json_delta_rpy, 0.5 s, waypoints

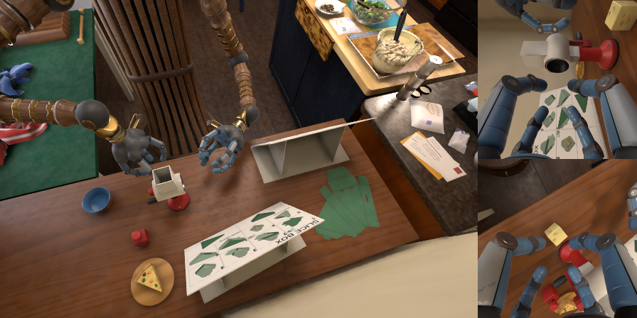R 594 -91 137, 17 29 -94, 93 27 25, 64, tips 0 -42 179, 41 0 179, 0 42 179, -42 0 179. L 656 116 159, 64 -77 0, -54 -46 -70, 57, tips 0 38 179, 38 0 179, 0 -38 179, -38 0 179. Base. Camera 1051 83 927, -44 16 -88, 29 96 3

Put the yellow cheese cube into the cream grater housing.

{"right": {"position": {"x": -5.6, "y": 34.1, "z": -28.2}, "rotation": {"roll": -16.7, "pitch": -2.0, "yaw": 0.3}, "thumb": {"thumb_x": 0.0, "thumb_y": -0.1, "thumb_z": 0.0}, "index": {"index_x": 0.0, "index_y": 0.0, "index_z": -0.1}, "middle": {"middle_x": 0.0, "middle_y": 0.1, "middle_z": -0.1}}, "left": {"position": {"x": -0.5, "y": -0.3, "z": 0.6}, "rotation": {"roll": 0.1, "pitch": -0.2, "yaw": 0.0}, "index": {"index_x": 0.3, "index_y": 0.0, "index_z": 0.1}, "middle": {"middle_x": -0.1, "middle_y": 0.3, "middle_z": 0.2}, "ring": {"ring_x": 0.2, "ring_y": -0.1, "ring_z": 0.0}}, "base": {"forward": -0.1, "left": -0.2, "turn_left": 0.0}}
